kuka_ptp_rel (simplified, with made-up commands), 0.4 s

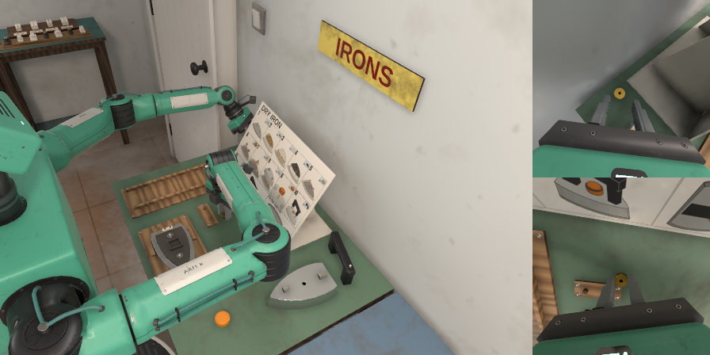R joints 88 1 -98 83 -92 82 -114, 551 120 28, 0 0 -100, 27 -96 0, 23. L joints 76 44 -75 53 108 -62 127, 814 384 51, 37 -49 -79, -80 -61 1, 40. Torso joints 577. Base. Camera 201 -642 936, 41 62 -67, 85 -52 4

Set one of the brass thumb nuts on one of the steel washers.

R: PTP_REL {A1 2.66, A2 4.97, A3 1.25, A4 14.17, A5 0.77, A6 1.43, A7 -14.05}
R: GRIP(14.7)
L: PTP_REL {A1 0.00, A2 -0.05, A3 0.01, A4 -0.11, A5 0.02, A6 -0.03, A7 -0.06}
